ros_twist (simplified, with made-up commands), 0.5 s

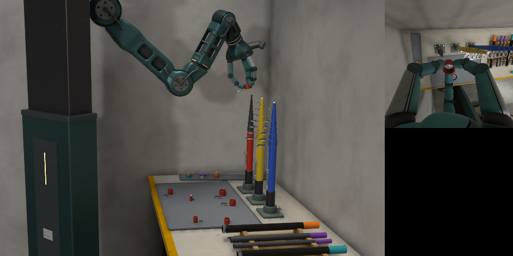R 464 -322 406, 8 -30 -95, -97 -25 0, 22, tips 0 -19 152, 16 9 152, -17 10 152. Base. Camera -1062 -1232 548, 79 59 -17, 61 -80 1

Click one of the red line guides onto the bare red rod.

twist: {linear: {x: 0.038, y: -0.015, z: -0.020}, angular: {x: 0.53, y: 0.08, z: -0.37}}
gripper: {position: 0.007}
thumb: {thumb_x: 0.000, thumb_y: 0.000, thumb_z: 0.000}
index: {index_x: 0.000, index_y: 0.000, index_z: 0.000}
middle: {middle_x: 0.000, middle_y: 0.000, middle_z: 0.000}
cmd_vel: {linear: {x: 0.000, y: 0.000}, angular: {z: 0.000}}
